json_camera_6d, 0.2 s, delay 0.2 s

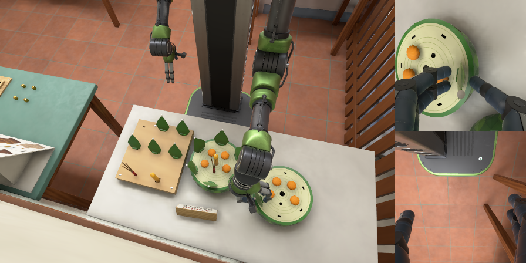R -123 -322 1242, 9 42 91, -16 90 -40, 126, tips 0 -75 146, 12 74 147, -12 74 147. L 201 221 802, 52 51 69, -85 40 35, 25, tips 0 21 145, 12 -21 147, -12 -20 146. Base. Camera 1713, -9 -42 -90
{"right": {"position": [-0.123, -0.322, 1.242], "rotation": [0.983, 0.107, -0.146, -0.157, 0.903, -0.399], "gripper": 0.126, "thumb": [0.000, -0.075, 0.146], "index": [0.012, 0.074, 0.147], "middle": [-0.012, 0.074, 0.147]}, "left": {"position": [0.201, 0.221, 0.802], "rotation": [0.100, 0.765, -0.636, -0.849, 0.399, 0.345], "gripper": 0.025, "thumb": [0.000, 0.021, 0.145], "index": [0.012, -0.021, 0.147], "middle": [-0.012, -0.020, 0.146]}, "base": [0.000, 0.000, 0.000]}

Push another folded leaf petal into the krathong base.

{"right": {"position": [-0.123, -0.322, 1.242], "rotation": [0.983, 0.106, -0.148, -0.157, 0.903, -0.399], "gripper": 0.126, "thumb": [0.000, -0.075, 0.146], "index": [0.012, 0.074, 0.147], "middle": [-0.012, 0.074, 0.147]}, "left": {"position": [0.140, 0.167, 0.746], "rotation": [-0.019, 0.778, -0.628, -0.856, 0.312, 0.413], "gripper": 0.025, "thumb": [0.000, 0.022, 0.146], "index": [0.012, -0.021, 0.147], "middle": [-0.012, -0.021, 0.146]}, "base": [0.000, 0.000, 0.000]}
